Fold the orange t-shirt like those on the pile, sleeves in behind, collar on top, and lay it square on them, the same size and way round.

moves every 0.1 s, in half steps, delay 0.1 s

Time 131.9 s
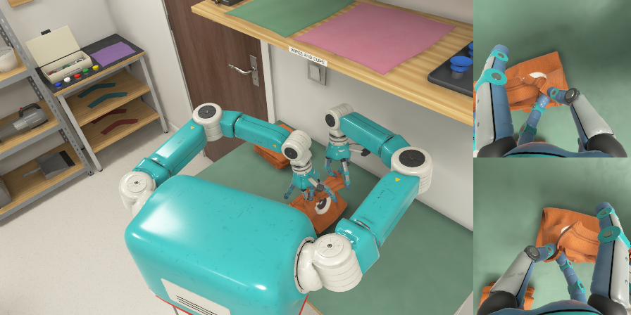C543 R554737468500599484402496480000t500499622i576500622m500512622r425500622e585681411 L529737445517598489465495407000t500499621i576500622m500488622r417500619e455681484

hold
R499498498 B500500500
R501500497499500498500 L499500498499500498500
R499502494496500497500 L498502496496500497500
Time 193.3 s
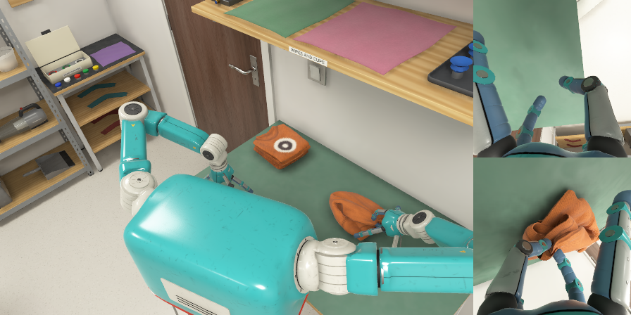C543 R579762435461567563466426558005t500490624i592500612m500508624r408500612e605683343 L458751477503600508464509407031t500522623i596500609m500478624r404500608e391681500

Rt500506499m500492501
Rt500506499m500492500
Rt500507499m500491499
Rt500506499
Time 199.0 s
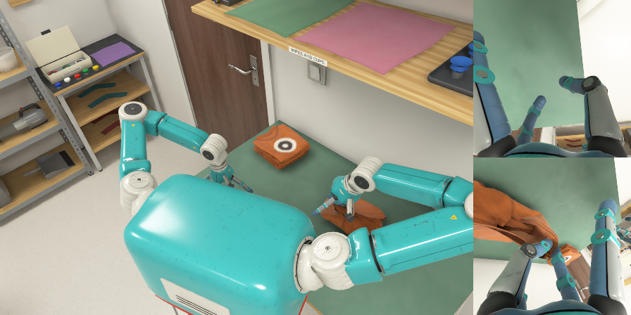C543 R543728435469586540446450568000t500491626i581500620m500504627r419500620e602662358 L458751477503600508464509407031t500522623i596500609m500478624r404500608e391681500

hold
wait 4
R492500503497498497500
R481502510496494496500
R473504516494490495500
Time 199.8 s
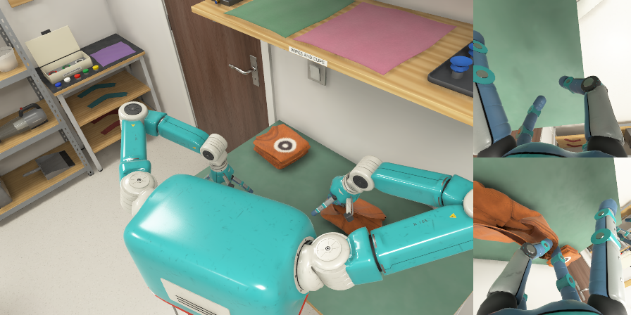C543 R541729436469587538444452567000t500491626i581500620m500504627r419500620e602661362 L458750477503600508464509407031t500522623i596500609m500478624r404500608e391681500

R470506519495488493500
R466510521494486492500e484492566
R462514522491484492500
R458516524490482491500
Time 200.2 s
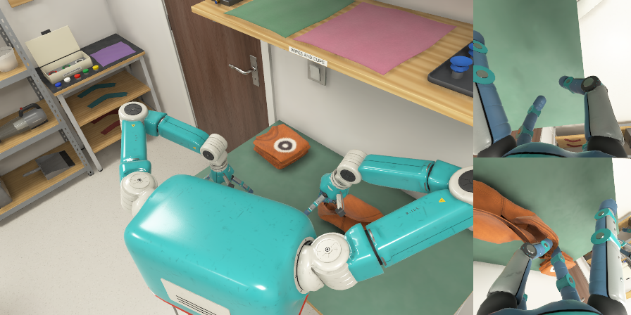C543 R534732440471591529435459564000t500491626i581500620m500504627r419500620e599660376 L458751477503600508464508407031t500522623i596500609m500478624r404500608e391681500

R459518525491482489500
R458522524491482489500
R456524525491482489500
R458528524491484489500
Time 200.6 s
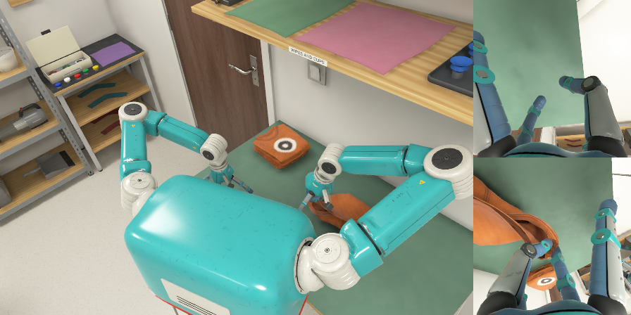C543 R526736445474594520425467558000t500491626i581500620m500504627r419500620e594661389 L458750477503600508464509407031t500522623i596500609m500478624r404500608e391681500

R456534523494484489500
R457540521495486490500e457514566
R460540521495486490500e452516564
R463542518495486490500e454522558
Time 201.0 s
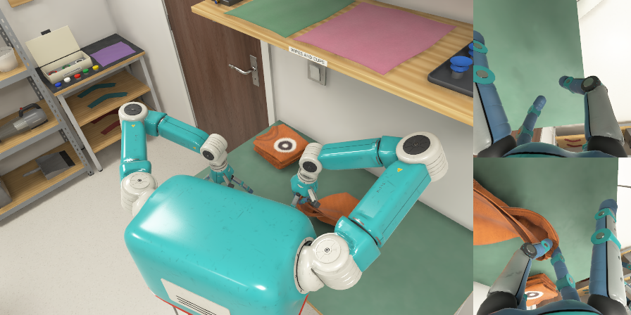C543 R517745450480597512416477549000t500491626i581500620m500504627r419500620e583665408 L458751477503600508464509407031t500522623i596500609m500478624r404500608e391681500

R464546516495486490500e455526554
R470544516495488490500
R474542514495488490500
R477542511497488492500
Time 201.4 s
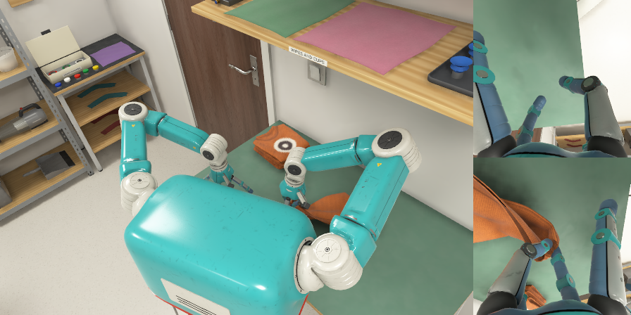C543 R510755454487599506410485541000t500491626i581500620m500504627r419500620e574670419 L458751477503600508464509407031t500522623i596500609m500478624r404500608e391681500

R481540510498490493500
R485534508498490496500
R489532506498490496500
R490528505498494496500
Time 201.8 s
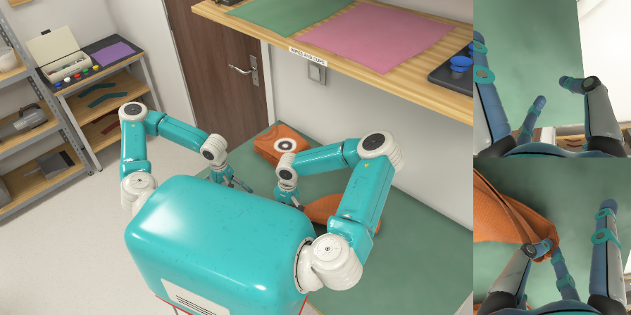C543 R507764456490599503407490535000t500491626i581500620m500504627r419500620e568677424 L458751477503600508464509407031t500522623i596500609m500478624r404500608e391681500

R493520505500496497500
R496510502501496499500
hold
hold
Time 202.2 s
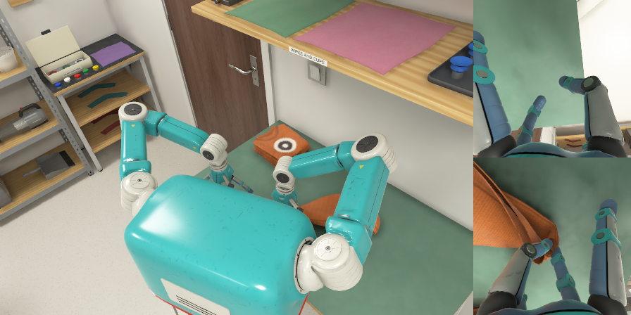C543 R506767457492600503406491532000t500491626i581500620m500504627r419500620e566679425 L458751477503600508464509407031t500522623i596500609m500478624r404500608e391681500

hold
Rt500525483m500464474
Rt500513490i506500496m500479486r494500496
R499498499t500493496i512500492m500503495r488500492
Rt500483498i516500488m500522498r484500488
Rt500481499m500529497
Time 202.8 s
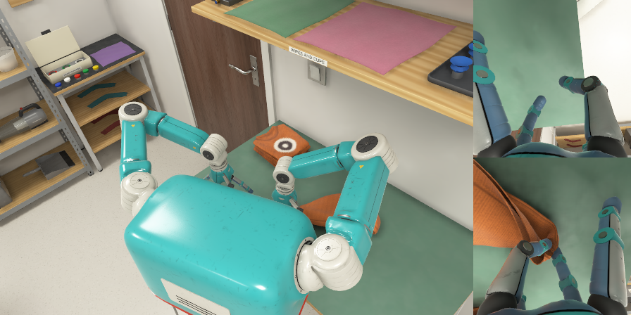C543 R506767457492600503406491532006t500486622i588500615m500506624r412500615e566679425 L458751477503600508464509407031t500522623i596500609m500478624r404500608e391681500

Rt500484500i508500493m500525497r492500493
Rt500494500i503500497m500512498r497500497
Rt500499500i502500498m500502499r498500498
Rt500502500i503500497m500499501r497500497
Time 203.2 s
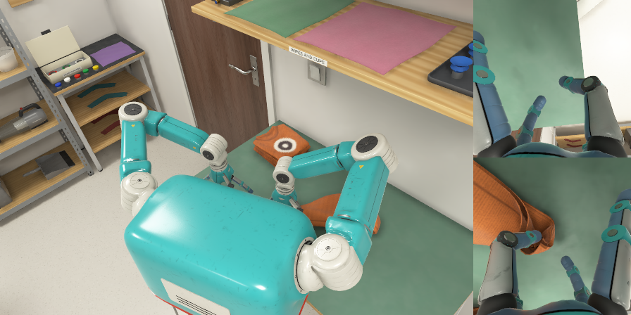C543 R506767457492600503406491532042t500472623i594500611m500528622r406500611e566679425 L458751477503600508464509407031t500522623i596500609m500478624r404500608e391681500

R500498497i503500497r497500497
R500500497t500501500i503500497r497500497
R499500499
R499500499499500499500
R499500499
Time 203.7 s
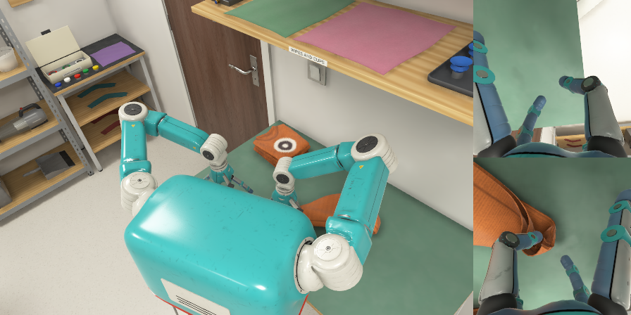C543 R506768457492600503406492532040t500473623i594500611m500527623r406500611e566679425 L458751477503600508464509407031t500522623i596500609m500478624r404500608e391681500

R497500500
R496500499
R496498499
R494498500501500501500
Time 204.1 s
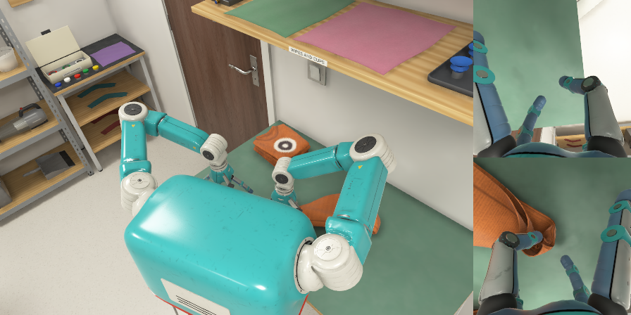C543 R505768457492600502406492532040t500473623i594500611m500527623r406500611e565680426 L458751477503600508464509407031t500522623i596500609m500478624r404500608e391681500

R492498501502502504500
R489500501502502507500e500502500
R485498502503500508500
R482498503503498508500
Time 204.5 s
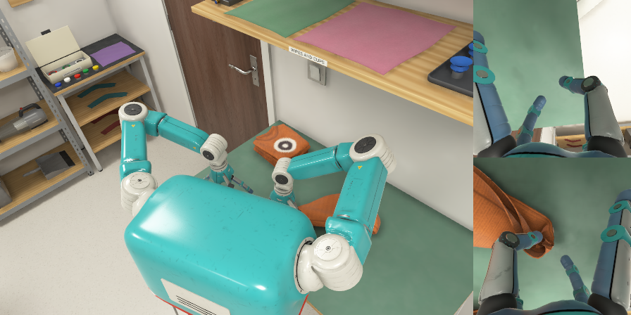C543 R503768457488599504406487533040t500473623i594500611m500527623r406500611e565680426 L458751477503600508464508407031t500522623i596500609m500478624r404500608e391681500

R482498503502500507500
R486494501503502508500
R490488499503504508500
R494482500503506508500
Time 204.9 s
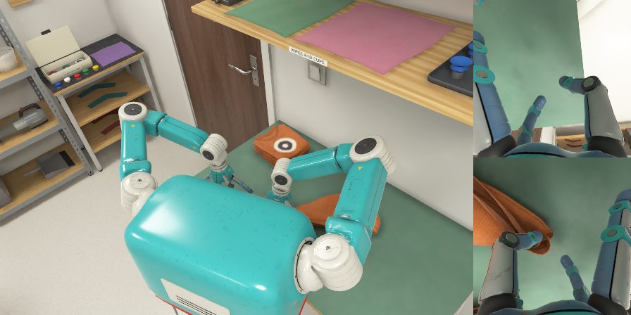C543 R500768458482598506408481533040t500473623i594500611m500527623r406500611e566681425 L458751477503600508464509407031t500522623i596500609m500478624r404500608e391681500

R494478500502506507500
R496476499503504505500
R497480500502504504500
R499488499
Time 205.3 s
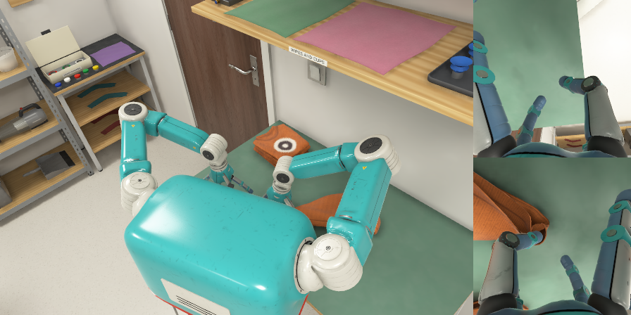C543 R499763458478597508410476536040t500473623i594500611m500527623r406500611e568679424 L458750477503600508464509407031t500522623i596500609m500478624r404500608e391681500

hold
hold
hold
R504482496501502501500
R511466491503504503500
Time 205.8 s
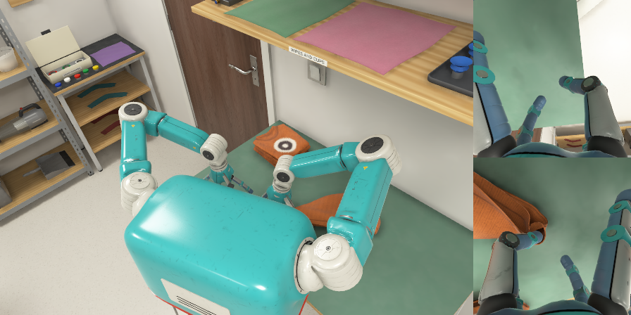C543 R499762458477597509410476537040t500473623i594500611m500527623r406500611e569678423 L458751477503600508464508407031t500522623i596500609m500478624r404500608e391681500

R516456488503506503500
R520450486502508504500e529464473
R526446483503510505500e532462467
R531446482503510505500
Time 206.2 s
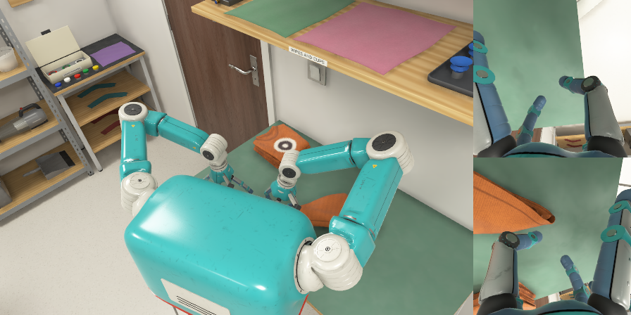C543 R504752455475596512413472542040t500473623i594500611m500527623r406500611e575671418 L458751477503600508464508407031t500522623i596500609m500478624r404500608e391681500

R538452478503512505500
R545460476505512507500
R555466474505512507500
R563470471503514505500
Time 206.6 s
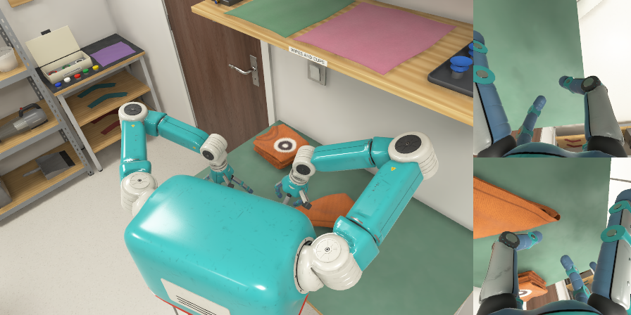C543 R512744451472595517418467547040t500473623i594500611m500527623r406500611e583667409 L458751477503600508464508407031t500522623i596500609m500478624r404500608e391681500

R573472469503514505500e550482419
R582472468503514505500
R589476466503514505500
R590480465503514505500
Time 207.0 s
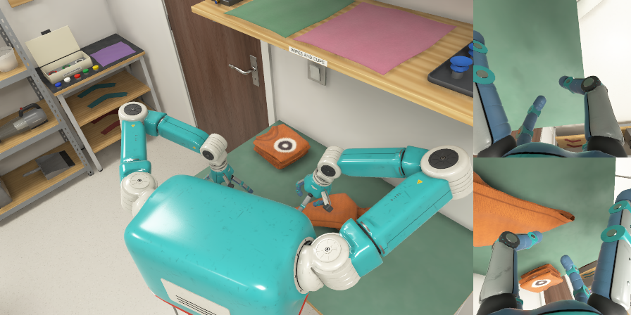C543 R531738444470593523426462556040t500473623i594500611m500527623r406500611e597664386 L458751477503600508464508407031t500522623i596500609m500478624r404500608e391681500

R593484464503516505500
R591488466506516505500
R589494466506514505500
R586498469504512504500
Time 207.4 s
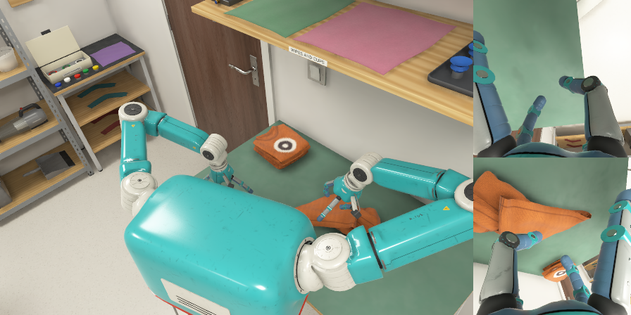C543 R551736437469590530434457562040t500473623i594500611m500527623r406500611e603666362 L458750477503600508464508407031t500522623i596500609m500478624r404500608e391681500

R583502469504512504500
R577506470504510504500
R576508471504510504500
R572510473504510504500
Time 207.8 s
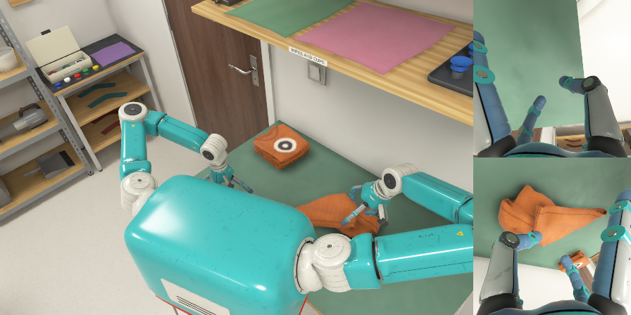C543 R568737431469588536441453565040t500473623i594500611m500527623r406500611e603668345 L458750477503600508464509407031t500522623i596500609m500478624r404500608e391681500

R567514476504510504500
R560516478504508504500
R555514480504508504500
R548512481503506503500
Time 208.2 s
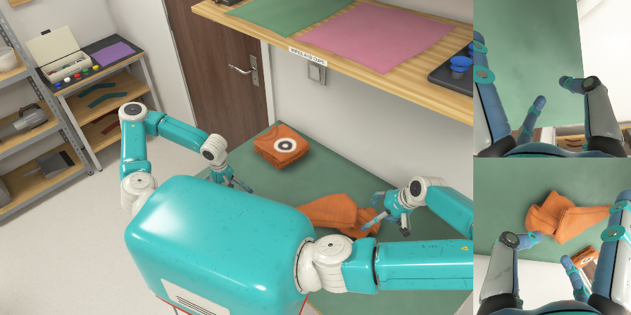C543 R581741426468586541447448567040t500473623i594500611m500527623r406500611e602669337 L458750477503600508464509407031t500522623i596500609m500478624r404500608e391681500

R540512485503506503500
R532510488
R518504492
R505500497501502499500
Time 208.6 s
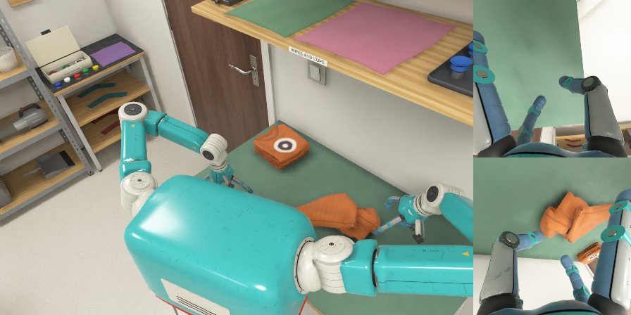C543 R588743424468585543449447568040t500473623i594500611m500527623r406500611e601670335 L458750477503600508464509407031t500522623i596500609m500478624r404500608e391681500

hold
hold
R493502496501502501500t500503500i503500498m500497500r497500498 L509498492t500504500m500496499
R486506495503506503500t500507497i502500498m500489496r498500498 L522498487499500499500t500511500m500489499
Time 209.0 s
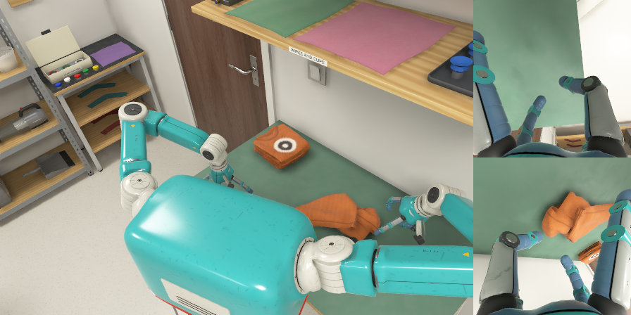C543 R588744424469584544450446568040t500474623i594500611m500527623r406500611e601670334 L459751477503600508464508407031t500522623i596500609m500478624r404500608e392681500

R481510494504508504500t500502500i502500498m500497500r498500498 L530498484499498499500
R477510493506510502500t500508497i500500499m500488495r500500499 L533498481497498497500m500492500
R473512492507512504500t500516493i495500504m500478489r505500504 L537498479497498497500
R471514493507514504500t500501500i501500500m500497500r499500500 L540498476497496497500
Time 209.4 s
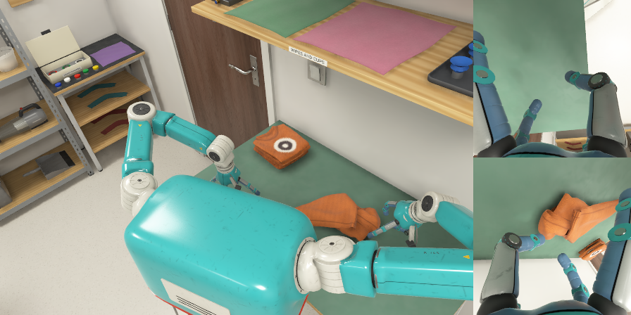C543 R584746423470582549456443569025t500480621i595500609m500518621r405500609e600670332 L465751474504600506465507406051t500533623i596500609m500468623r404500608e397683501

R471516493509514505500t500493503m500509504 L544498475494496498500
R468518493509514505500m500516507e498500496 L544498475494498498500e547504501
R467518495509516505500 L547500474496498496500e549504498
R469516496509518505500i501500499r499500499 L548500473496496496500
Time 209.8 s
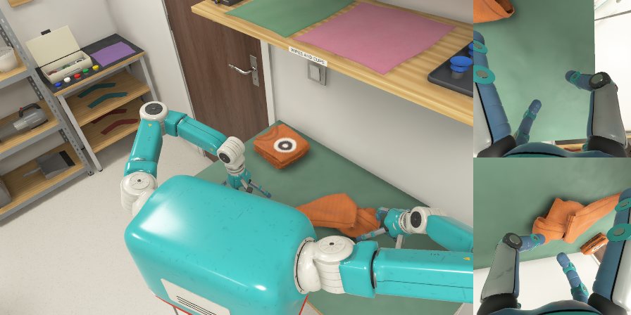C543 R577750422474577558467436570032t500477623i595500609m500522622r405500609e600670331 L476751468506600502468504405052t500533623i596500609m500468623r404500608e410684501

R470518498509516505500 L544500475496496496500
R472518499507512504500 L540500476496496496500
R470516500507510504500 L540500476494496495500
R469516502506510502500e507534504 L544500475494496495500
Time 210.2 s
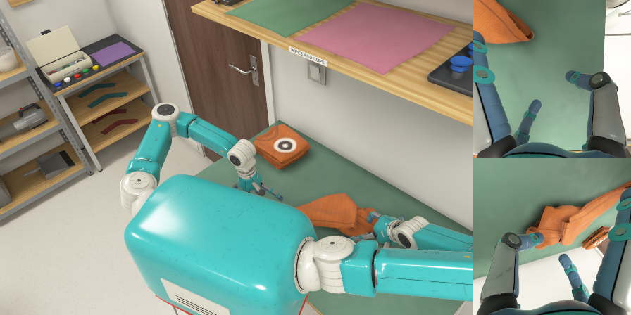C543 R572754422477573564475432569034t500476623i596500608m500523623r404500608e601672332 L484751463509600499471502404052t500533623i596500609m500468623r404500608e417686501

R468518503506510502500e509542502 L544502475496498496500
R469520505507510501500 L544504475497498497500
R472518507507510501500 L544508475499496499500
R474516509506510502500 L544516472501496501500
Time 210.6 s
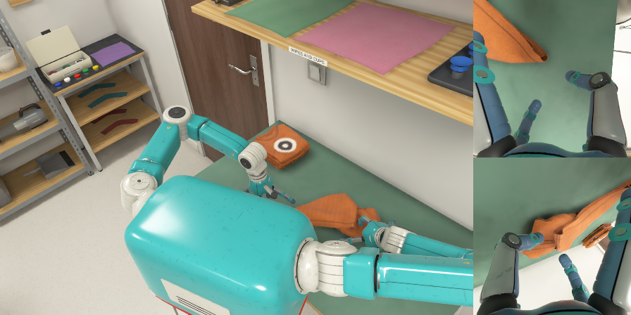C543 R564759424481569570482428567034t500476623i596500608m500523623r404500608e603682333 L495753457511599496473499404052t500533623i596500609m500468623r404500608e429690498

R478514513504508501500 L539522473
R481514515504506501500 L537526476501498501500
R487512518503504500500 L529528483501496501500
R493512517 L518526489
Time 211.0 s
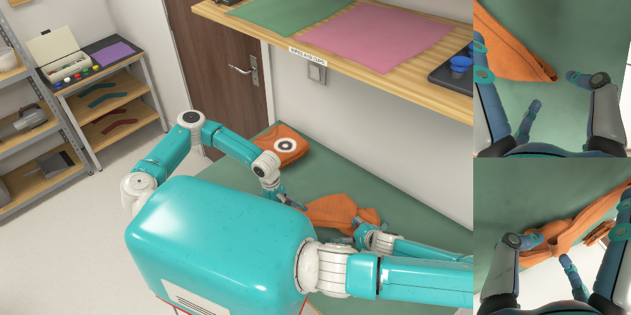C543 R560762427484567572486426566034t500476623i596500608m500523623r404500608e605690337 L503759452510600497475500403052t500533623i596500609m500468623r404500608e439694494

R496508520 L509522492
R496504520 L504520496500500500500
R497502519 L504520498
R495500517 L503518497
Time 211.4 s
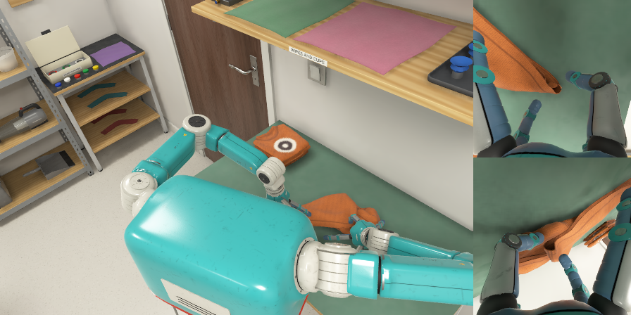C543 R560764431484567572486426566034t500476623i596500608m500523623r404500608e605693340 L505763451509600498476500403052t500533623i596500609m500468623r404500608e441696493

R495496517 L500518497
R495494514 L501516499
R497494513 L501514499
R498494511 L499512499
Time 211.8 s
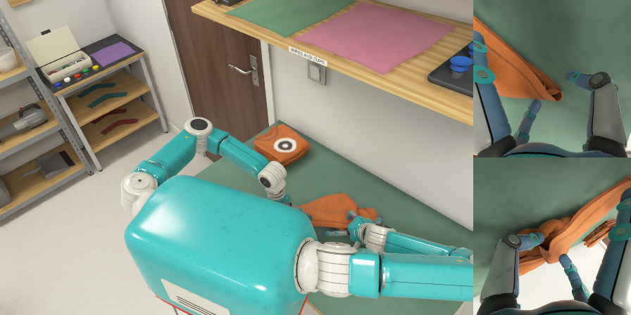C543 R559764435484567572486426566034t500476623i596500608m500523623r404500608e606695344 L505768451509600498476500403052t500533623i596500609m500468623r404500608e442699493

R496494510 L499510499
R495494509 L500508500
R498494506 L501506499
hold
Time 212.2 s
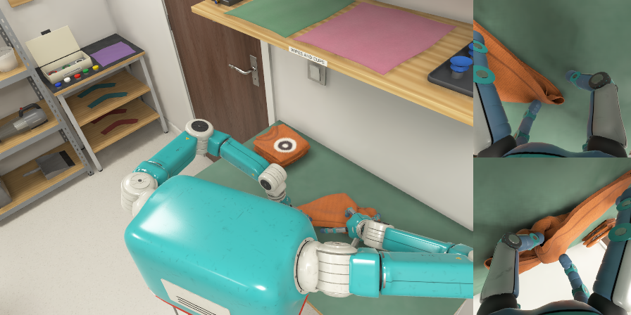C543 R558763437484567572486426566034t500476623i596500608m500523623r404500608e606696346 L505770451509600498476500403052t500533623i596500609m500468623r404500608e442701492

L499498499
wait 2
R500498500t500504500m500496500 Lt500495500m500505500
R500500500
R499500501t500504500m500496500
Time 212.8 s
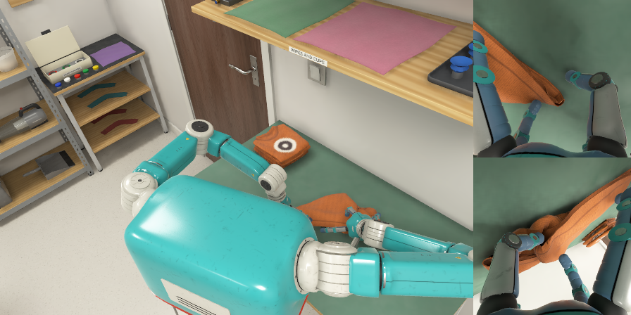C543 R558763437484567572486426566031t500478623i596500608m500522623r404500608e606696346 L505770451509600498476500403048t500531623i596500609m500469623r404500608e442701492

R499500501t500504500m500496500 L500498500t500496500m500505500
R500500503t500504500m500496500 Lt500496500m500504500
R500500503t500504500m500496500 Lt500496500m500504500
R499500501t500504500m500495500 L499500499t500496500m500505500
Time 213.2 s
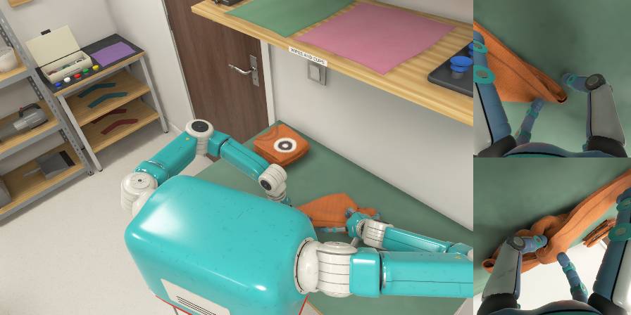C543 R559764438484567572486426566022t500483623i596500608m500518623r404500608e606696347 L505770451509600498476500403038t500526623i596500609m500474623r404500608e442701492

Rt500504500m500495500 Lt500496500
Rt500504500m500495500 L500498500t500496500m500505500
Rt500504500m500495500 Lt500496500m500505500
R500498500t500504500m500495500 Lt500496500m500505500
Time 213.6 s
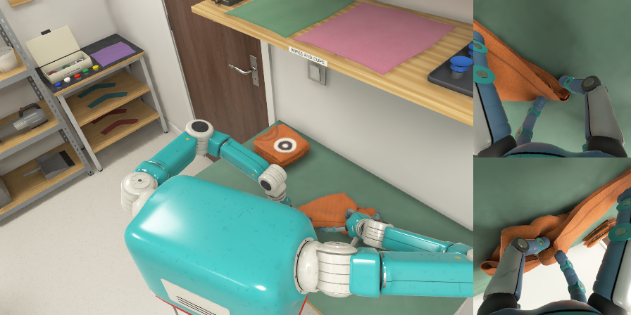C543 R558764438484567572486426566012t500487623i596500608m500513623r404500608e606697347 L505771451509600498476500403029t500521623i596500609m500479623r404500608e442701492

Rt500505500m500495500 Lt500496500m500505500
Rt500505500m500495500 Lt500496500m500505500
Rt500505500m500495500 Lt500496500m500505500
Rt500505500m500494500 Lt500496500m500505500
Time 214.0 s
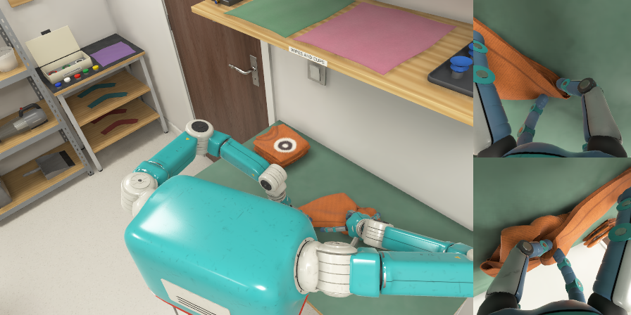C543 R558764438484567572486426566003t500492623i596500608m500508623r404500608e606697347 L505771452509600498476500403020t500517623i596500609m500484623r404500608e442701492

Rt500505500m500493502 L499498499t500496500m500505500
Rt500506499m500491500 Lt500496500m500505500
Rt500508499 Lt500495500m500505500
Rt500508496i499500501m500485494r501500501 Lt500495500m500506500
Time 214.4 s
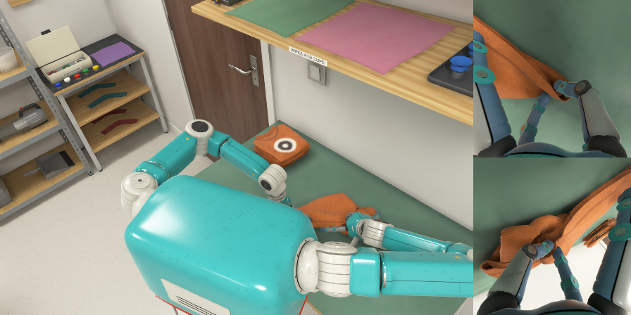C543 R558764438484567572486426566000t500494625i596500608m500507628r404500608e606697347 L505771451509600498476500403009t500512623i596500609m500489624r404500608e442701492

Rt500517490i496500504m500472485r504500504 Lt500495500m500506500
Rt500523483i495500504m500460473r505500504 Lt500495500m500506499
Rt500526481i495500504m500460471r505500504 Lt500495500m500508502
Ri495500504r505500504 Lt500493499m500508500
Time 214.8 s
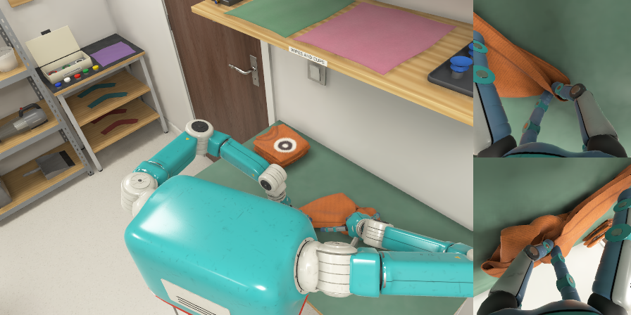C543 R558764438484567572486426566000t500493626i593500612m500505627r407500612e606697347 L505771452509600498476500403002t500508624i596500609m500493625r404500608e442701492

Ri495500504r505500504 Lt500496498m500506498
Ri494500504r506500504 Lt500486493i498500502m500519490r501500501
Ri494500504r506500504 Lt500478486i496500503m500531480r504500503
Ri494500504r506500504 Lt500474482i495500504m500538473r507500505
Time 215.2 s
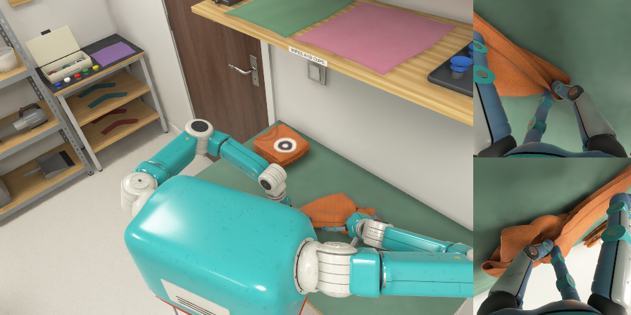C543 R558764438484567572486426566000t500493626i587500616m500505627r413500616e606697347 L505770451509600498476500403000t500508625i595500609m500495627r404500609e442701492

Ri494500503r506500503 Li495500504
Ri495500503r505500503 Li495500504r505500504
Li495500504r506500504
Ri496500502r504500502 Li494500504
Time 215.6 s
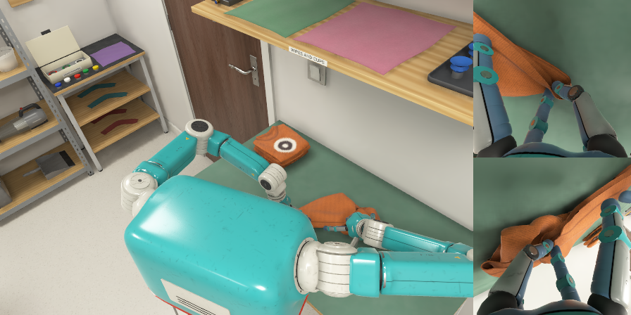C543 R558764438484567572486426566000t500493626i580500620m500505627r420500620e606697347 L505770451509600498476500403000t500509626i589500614m500496627r411500614e442701492

Ri497500501r503500501 Li494500504m500536473r506500504
Li494500504r506500503
Ri498500501r502500501 Li494500503r506500503
Ri498500501r502500501 Li494500503r506500503
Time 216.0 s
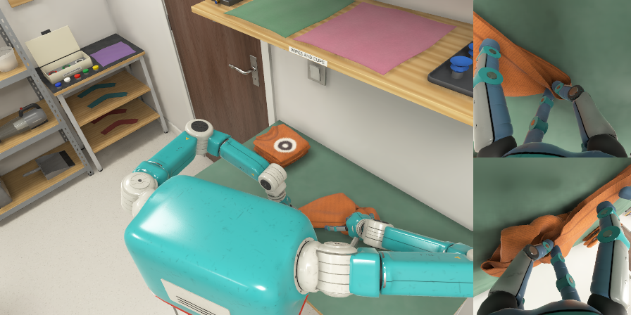C543 R558764438484567572486426566000t500493626i577500621m500505627r423500621e606697347 L505770451509600498476500403000t500509626i583500618m500496627r418500618e442701492

Lr505500502
Li495500502r504500502
Lr503500502
hold
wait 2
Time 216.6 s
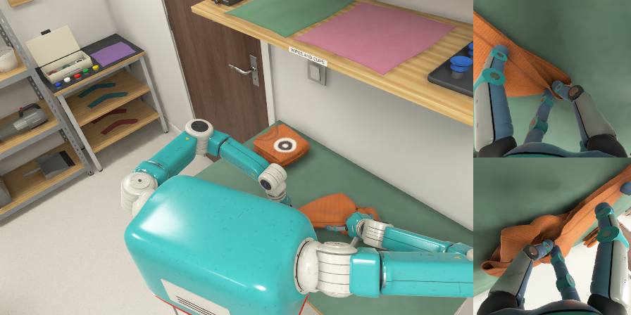C543 R558764438484567572486426566000t500493626i575500622m500505627r424500622e606697347 L505770451509600498476500403000t500509626i575500621m500496627r424500622e442701492

R500490500 L499496499499498501500
R501484501499498499500 L501488499497496503500
R502478504496496499500 L501480499497494503500
R502476507494494498500 L501474499497492503500
R503472508494494498500 L500472500497490503500
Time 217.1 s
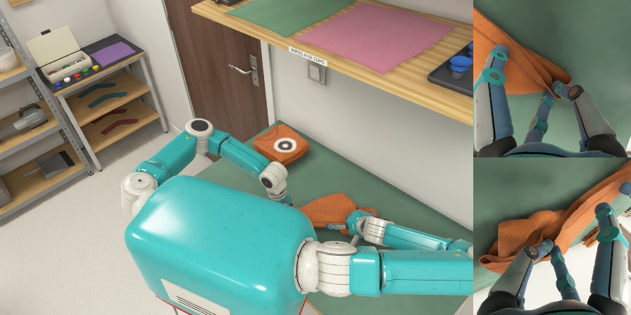C543 R559761439483569571484427567000t500493626i575500622m500505627r424500622e607692349 L505767451508600496479498402000t500509626i575500621m500496627r425500622e442699492

R505470510494494498500 L503468500496490504500
R505468512493494499500 L503464500495490506500
R504466514493494499500 L503464500495490506500
R505464515493494496500 L503462500493488505500
